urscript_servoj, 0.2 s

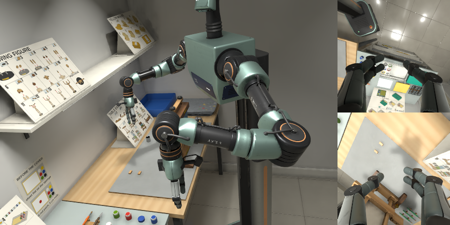R joints -8 63 101 71 -81 91, 418 -457 273, 9 17 -98, 14 -98 -16, 43, tips 0 -30 145, 12 29 147, -12 29 147. L joints 9 67 116 73 -108 -86, 409 434 417, 0 1 -100, 35 94 1, 41, tips 0 29 145, 12 -29 147, -12 -28 146. Torso joints 931. Base. Camera 545 1058 992, -21 -88 -42, -94 29 -15
servoj([-0.1314, 1.0997, 1.7559, 1.2437, -1.4099, 1.5907]) # right
rq_move(169) # right
set_thumb([0.000, -0.030, 0.145]) # right
set_index([0.012, 0.029, 0.147]) # right
set_middle([-0.012, 0.029, 0.147]) # right
servoj([0.1602, 1.1740, 2.0183, 1.2706, -1.8833, -1.4937]) # left
rq_move(173) # left
set_thumb([0.000, 0.029, 0.145]) # left
set_index([0.012, -0.029, 0.147]) # left
set_middle([-0.012, -0.028, 0.146]) # left
set_torso([0.931])
set_base([0.000, 0.000, 0.0000])

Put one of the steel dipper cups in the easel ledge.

servoj([-0.1769, 1.0741, 1.6442, 1.2123, -1.3128, 1.5382]) # right
set_thumb([0.000, -0.031, 0.145]) # right
servoj([0.1596, 1.1752, 2.0182, 1.2714, -1.8821, -1.4937]) # left
rq_move(172) # left
